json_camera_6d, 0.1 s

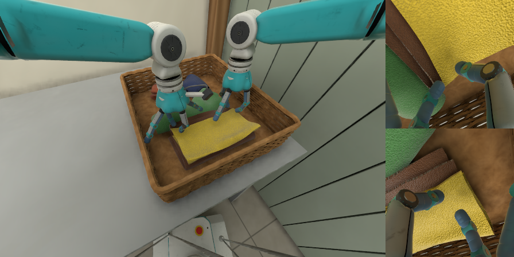R 134 -73 463, 6 71 70, 71 46 -54, 22, tips 0 -18 123, 95 0 110, 0 18 123, -92 0 112. L -46 -7 412, 5 71 70, 66 50 -56, 22, tips 0 18 123, 96 0 108, 0 -18 123, -96 0 108. Base. Head -9 51. Camera 390, 0 -62 -78
{"right": {"position": [0.134, -0.073, 0.463], "rotation": [0.703, -0.528, 0.476, 0.708, 0.459, -0.536], "gripper": 0.022, "thumb": [0.000, -0.018, 0.123], "index": [0.095, 0.000, 0.110], "middle": [0.000, 0.018, 0.123], "ring": [-0.092, 0.000, 0.112]}, "left": {"position": [-0.046, -0.007, 0.412], "rotation": [0.749, -0.488, 0.449, 0.661, 0.502, -0.557], "gripper": 0.022, "thumb": [0.000, 0.018, 0.123], "index": [0.096, 0.000, 0.108], "middle": [0.000, -0.018, 0.123], "ring": [-0.096, 0.000, 0.108]}, "base": [0.000, 0.000, 0.000], "head": [-0.150, 0.899]}

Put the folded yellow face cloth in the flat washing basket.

{"right": {"position": [0.134, -0.080, 0.456], "rotation": [0.698, -0.535, 0.477, 0.714, 0.463, -0.526], "gripper": 0.023, "thumb": [0.000, -0.018, 0.123], "index": [0.100, 0.000, 0.104], "middle": [0.000, 0.018, 0.123], "ring": [-0.096, 0.000, 0.108]}, "left": {"position": [-0.047, -0.015, 0.406], "rotation": [0.754, -0.490, 0.436, 0.655, 0.516, -0.552], "gripper": 0.024, "thumb": [0.000, 0.018, 0.124], "index": [0.097, 0.000, 0.109], "middle": [0.000, -0.018, 0.123], "ring": [-0.095, 0.000, 0.109]}, "base": [0.000, 0.000, 0.000], "head": [-0.150, 0.899]}
